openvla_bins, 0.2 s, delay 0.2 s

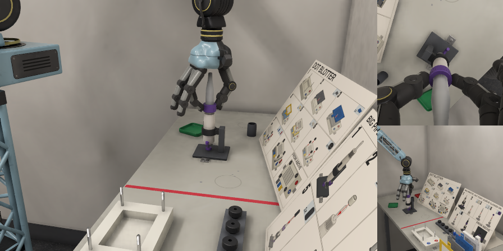R 59 -63 991, -1 94 34, -94 11 -32, 31, tips 0 -28 175, 30 95 176, 0 26 177, -30 95 176. Base. Camera 1250, 0 -94 -34

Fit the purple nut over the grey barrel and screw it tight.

127 128 128 129 146 134 26 128 128 128 128 128 128 128 128 128 128 128 128 128 128 128
